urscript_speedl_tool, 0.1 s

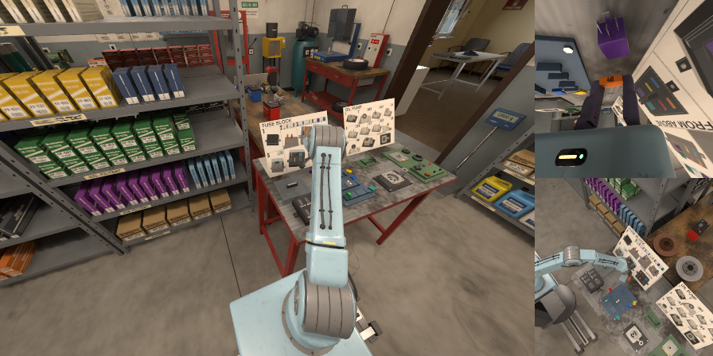R 278 639 792, 31 90 31, -71 0 71, 28. Base. Camera 1580, 0 69 72, 100 0 0

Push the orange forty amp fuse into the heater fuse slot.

speedl(in_tool([0.148, -0.071, -0.130, 0.08, 1.02, 0.27]), a=5)
rq_move(255)
set_base([0.000, 0.000, 0.00])
